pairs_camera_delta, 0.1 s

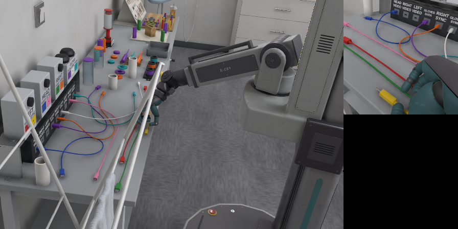R -106 54 1664, 2 100 0, -97 2 -24, 7, tips 18 29 104, 18 66 105, 6 36 86, -9 32 78, -19 32 70. Base. Camera 874, 10 -87 -48

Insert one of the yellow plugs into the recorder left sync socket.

position x=+3 y=+15 z=-9 rotation rx=+0.1 ry=-0.5 rz=-0.2 grip=+1 thumb thumb_x=+0 thumb_y=+0 thumb_z=+0 index index_x=+0 index_y=+0 index_z=+0 middle middle_x=+0 middle_y=+0 middle_z=+0 ring ring_x=+0 ring_y=-1 ring_z=-1 little little_x=+0 little_y=+0 little_z=+1
